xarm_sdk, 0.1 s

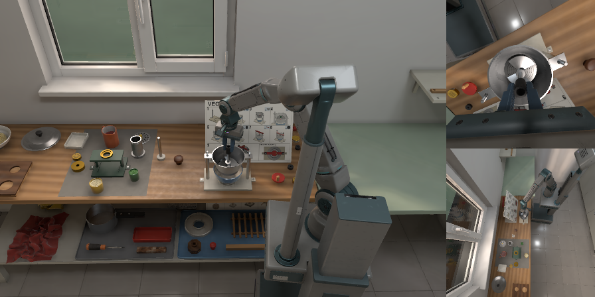R 393 395 200, 0 0 -100, 25 97 0, 21. Base. Camera -811 312 1272, 74 7 -67, 10 -99 1
arm.set_servo_cartesian([393.2, 395.5, 199.9, -180.0, 0.1, 165.4])
arm.set_gripper_position(160)
base.move(0.0, 0.0, 0.0)

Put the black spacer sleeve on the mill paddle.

arm.set_servo_cartesian([393.3, 395.8, 175.9, -180.0, 0.1, 165.4])
arm.set_gripper_position(10)
base.move(-0.1, 0.0, 0.0)
